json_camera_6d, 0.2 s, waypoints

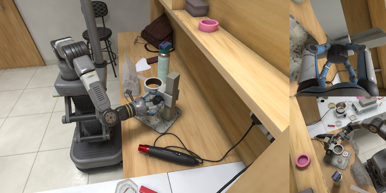R 58 23 726, 86 -26 44, 49 21 -84, 47, tips 0 -33 123, 31 0 123, 0 28 123, -29 0 123. Camera 674, -2 -73 -68
{"arm": {"position": [0.058, 0.023, 0.726], "rotation": [-0.124, -0.944, -0.306, 0.493, 0.208, -0.845], "gripper": 0.047, "thumb": [0.000, -0.033, 0.123], "index": [0.031, 0.000, 0.123], "middle": [0.000, 0.028, 0.123], "ring": [-0.029, 0.000, 0.123]}}

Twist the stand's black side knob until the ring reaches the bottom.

{"arm": {"position": [0.057, 0.026, 0.729], "rotation": [-0.308, -0.947, -0.088, 0.361, -0.030, -0.932], "gripper": 0.032, "thumb": [0.000, -0.018, 0.118], "index": [0.012, 0.000, 0.116], "middle": [0.000, 0.008, 0.115], "ring": [-0.009, 0.000, 0.115]}}
